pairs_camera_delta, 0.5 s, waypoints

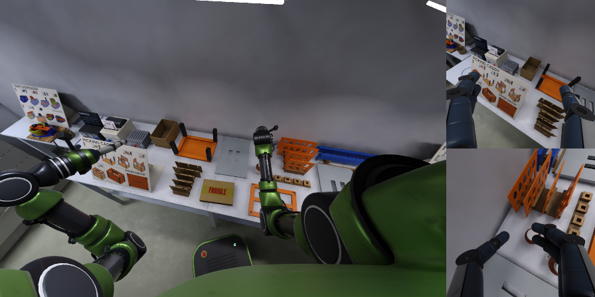R 285 -52 906, 56 22 80, 33 82 -46, 36, tips 0 -27 145, 12 26 146, -12 26 147. L -443 -9 539, -21 -35 91, 97 -19 14, 126, tips 0 75 145, 12 -74 147, -12 -74 147. Base. Camera 922, 0 -58 -81

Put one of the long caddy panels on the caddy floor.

R: position x=+197 y=-1 z=+19 rotation rx=-4.7 ry=+8.2 rz=+28.2 grip=+1 thumb thumb_x=+0 thumb_y=+0 thumb_z=+0 index index_x=+0 index_y=+0 index_z=+0 middle middle_x=+0 middle_y=+0 middle_z=+0 | L: position x=+1 y=+0 z=+0 rotation rx=+0.0 ry=+0.0 rz=+0.0 | base forward=+0 left=+0 turn_left=+0.0
